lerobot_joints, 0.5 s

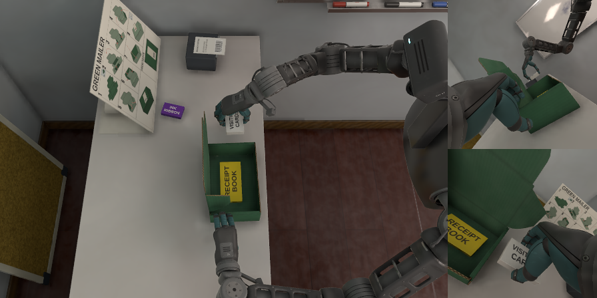R joints 43 31 -35 108 30 -92 36, 587 -172 896, 0 -1 -100, 100 6 0, 53, tips 15 10 124, 21 78 125, 4 78 126, -12 79 121. L joints 40 28 -19 68 108 -81 -78, 609 175 873, 9 -63 -77, -7 77 -64, 49, tips 15 -15 124, 21 -79 125, 4 -79 125, -13 -80 122. Torso joints 246. Base. Camera 615 545 2147, 0 -44 -90, -100 0 0
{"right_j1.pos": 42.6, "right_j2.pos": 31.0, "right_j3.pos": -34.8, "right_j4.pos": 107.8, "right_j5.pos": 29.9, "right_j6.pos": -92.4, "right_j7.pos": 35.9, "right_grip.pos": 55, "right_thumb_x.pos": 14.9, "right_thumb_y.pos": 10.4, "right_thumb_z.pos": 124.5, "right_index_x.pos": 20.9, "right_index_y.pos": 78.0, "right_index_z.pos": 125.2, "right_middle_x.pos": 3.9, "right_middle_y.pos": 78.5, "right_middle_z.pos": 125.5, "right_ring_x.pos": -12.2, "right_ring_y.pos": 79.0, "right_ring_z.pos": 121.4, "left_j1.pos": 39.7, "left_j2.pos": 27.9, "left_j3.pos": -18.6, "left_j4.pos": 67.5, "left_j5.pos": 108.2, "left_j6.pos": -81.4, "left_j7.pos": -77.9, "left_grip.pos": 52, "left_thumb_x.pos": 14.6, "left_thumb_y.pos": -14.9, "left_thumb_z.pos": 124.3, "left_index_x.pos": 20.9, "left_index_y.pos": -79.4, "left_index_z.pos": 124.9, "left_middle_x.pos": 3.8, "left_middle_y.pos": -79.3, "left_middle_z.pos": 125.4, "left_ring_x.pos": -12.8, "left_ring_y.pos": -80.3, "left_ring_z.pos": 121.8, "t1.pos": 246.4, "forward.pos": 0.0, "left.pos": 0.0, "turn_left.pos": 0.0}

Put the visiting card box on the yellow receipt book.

{"right_j1.pos": 49.2, "right_j2.pos": 15.9, "right_j3.pos": -45.5, "right_j4.pos": 100.1, "right_j5.pos": 20.9, "right_j6.pos": -96.2, "right_j7.pos": 44.7, "right_grip.pos": 40, "right_thumb_x.pos": 14.5, "right_thumb_y.pos": 26.4, "right_thumb_z.pos": 123.2, "right_index_x.pos": 20.7, "right_index_y.pos": 70.6, "right_index_z.pos": 124.4, "right_middle_x.pos": 4.0, "right_middle_y.pos": 73.3, "right_middle_z.pos": 124.6, "right_ring_x.pos": -12.1, "right_ring_y.pos": 77.5, "right_ring_z.pos": 121.2, "left_j1.pos": 39.7, "left_j2.pos": 27.9, "left_j3.pos": -18.6, "left_j4.pos": 67.5, "left_j5.pos": 108.2, "left_j6.pos": -81.4, "left_j7.pos": -77.8, "left_grip.pos": 52, "left_thumb_x.pos": 14.7, "left_thumb_y.pos": -14.7, "left_thumb_z.pos": 124.3, "left_index_x.pos": 20.9, "left_index_y.pos": -79.6, "left_index_z.pos": 124.9, "left_middle_x.pos": 3.9, "left_middle_y.pos": -79.0, "left_middle_z.pos": 124.6, "left_ring_x.pos": -13.0, "left_ring_y.pos": -80.7, "left_ring_z.pos": 121.8, "t1.pos": 246.2, "forward.pos": 0.0, "left.pos": 0.0, "turn_left.pos": 0.0}
